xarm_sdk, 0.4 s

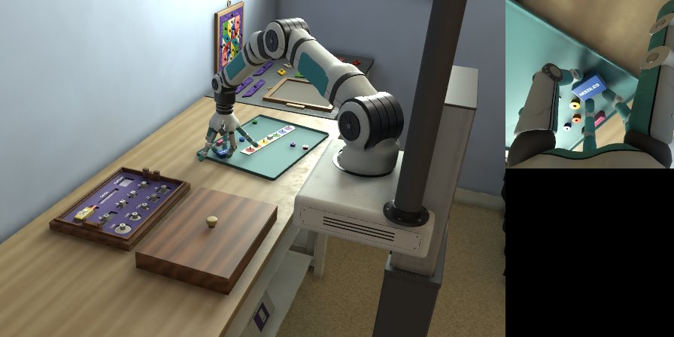R 599 -410 23, 0 0 -100, 82 -57 0, 45, tips 0 -31 146, 112 -36 130, 18 25 146, -18 25 146, -111 -36 131. Base. Camera -78 1132 866, 30 -83 -48, -93 -36 4
arm.set_servo_cartesian([599.0, -410.0, 22.6, -179.8, -0.1, 55.4])
arm.set_gripper_position(245)
arm.move_thumb(0.0, -30.7, 146.4)
arm.move_index(111.9, -36.4, 130.1)
arm.move_middle(18.0, 24.6, 146.4)
arm.move_ring(-18.3, 25.0, 146.1)
arm.move_little(-111.4, -36.2, 130.6)
base.move(0.0, 0.0, 0.0)

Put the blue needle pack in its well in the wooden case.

arm.set_servo_cartesian([599.0, -409.9, 22.7, -179.8, -0.1, 55.4])
arm.set_gripper_position(166)
arm.move_thumb(0.0, -21.9, 146.4)
arm.move_index(112.9, -37.1, 129.2)
arm.move_middle(13.0, 17.9, 146.5)
arm.move_ring(-14.9, 20.0, 146.2)
arm.move_little(-113.5, -36.8, 128.2)
base.move(0.0, -0.2, 0.0)
